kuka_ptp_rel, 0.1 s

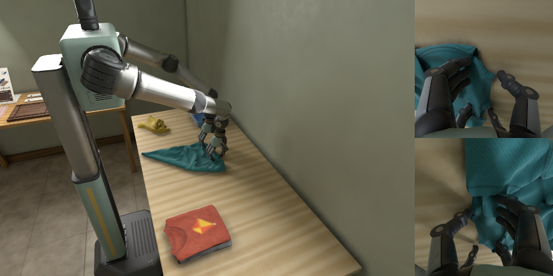R joints 63 -2 -102 36 -63 -3 -51, 555 -30 26, -7 5 -100, -100 -1 7, 44, tips 0 -32 145, 23 30 147, 0 30 147, -23 30 147. L joints 66 10 -110 51 -58 0 -46, 556 106 25, -6 -4 -100, 100 0 -6, 49, tips 0 34 145, 23 -32 146, 0 -33 146, -23 -33 146. Torso joints 924. Base. Camera 131 -1022 897, 28 77 -57, 94 -34 0

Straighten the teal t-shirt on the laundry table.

R: GRIP(45.0)
L: GRIP(49.4)
